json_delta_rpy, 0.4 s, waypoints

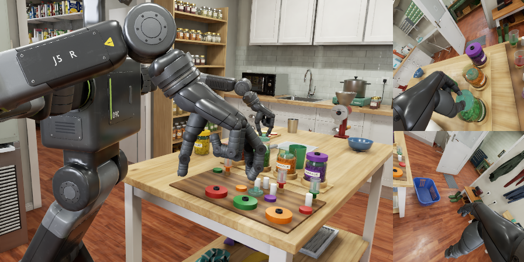R 415 -362 316, 0 0 -100, 97 26 0, 91, tips 15 -6 124, 24 100 125, 6 100 125, -10 41 66, -21 39 60. L 454 568 179, 0 0 -100, -99 -14 0, 6, tips 15 -31 124, 16 -58 126, 7 -46 63, -10 -42 56, -22 -42 51. Base. Camera 497 -830 480, -24 95 -21, 97 25 3

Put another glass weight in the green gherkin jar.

{"right": {"position": {"x": 0.1, "y": -0.2, "z": -0.1}, "grip": 0.95, "thumb": {"thumb_x": 0.0, "thumb_y": -0.3, "thumb_z": 0.2}, "index": {"index_x": -0.1, "index_y": 0.0, "index_z": 0.0}, "middle": {"middle_x": 0.4, "middle_y": 0.5, "middle_z": 0.0}, "ring": {"ring_x": 0.0, "ring_y": 0.0, "ring_z": -0.3}, "little": {"little_x": 0.2, "little_y": 0.0, "little_z": 0.2}}, "left": {"position": {"x": -6.7, "y": 22.4, "z": -4.9}, "rotation": {"roll": 0.2, "pitch": 0.0, "yaw": 2.3}, "grip": 0.00, "thumb": {"thumb_x": 1.0, "thumb_y": -12.5, "thumb_z": -3.6}, "index": {"index_x": 1.9, "index_y": 11.9, "index_z": -4.0}, "middle": {"middle_x": -0.1, "middle_y": 0.8, "middle_z": 0.7}, "ring": {"ring_x": -0.2, "ring_y": -0.2, "ring_z": -0.1}, "little": {"little_x": 0.4, "little_y": 0.0, "little_z": -0.2}}, "base": {"forward": -0.1, "left": 0.1, "turn_left": 0.0}}
